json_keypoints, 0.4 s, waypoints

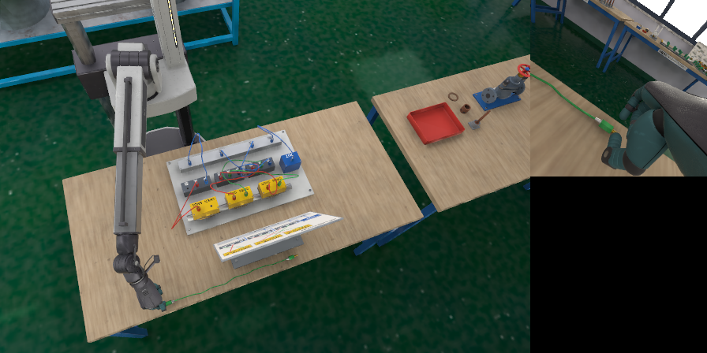R 867 -148 842, 8 19 -98, 99 9 10, 9, tips 18 28 104, 17 67 106, 6 36 86, -8 31 78, -18 32 71. Base. Camera 1108 41 2276, -38 23 -90, 36 93 9
{"arm": {"points": [857.8, -170.7, 959.7, 852.9, -149.8, 840.8, 881.6, -147.1, 843.6], "thumb": [17.6, 27.8, 104.0], "index": [17.5, 67.5, 105.6], "middle": [6.4, 36.0, 86.4], "ring": [-8.3, 31.3, 78.4], "little": [-18.4, 32.2, 70.6]}, "base": [0.0, 0.0, 0.000]}

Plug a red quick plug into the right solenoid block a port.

{"arm": {"points": [882.8, -196.8, 945.0, 872.3, -171.8, 827.3, 900.9, -171.4, 828.3], "thumb": [18.4, 28.0, 103.7], "index": [17.2, 67.2, 105.5], "middle": [6.4, 36.2, 86.7], "ring": [-8.4, 31.2, 78.2], "little": [-17.7, 32.6, 70.3]}}
